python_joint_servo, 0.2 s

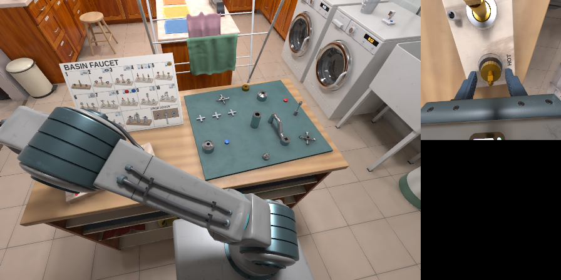R joints -71 47 -19 77 17 59 127, 372 530 87, -1 0 -100, -98 -20 1, 51. Torso joints 540. Base. Camera -4 137 682, 58 -11 -80, -19 -98 0
arm.servo_j([-1.233, 0.825, -0.333, 1.337, 0.290, 1.029, 2.222])
arm.gripper.move(0.051)
torso.move(0.540)
base.move(0.000, 0.000, 0.000)

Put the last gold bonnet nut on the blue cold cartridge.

arm.servo_j([-1.238, 0.770, -0.346, 1.295, 0.271, 1.125, 2.237])
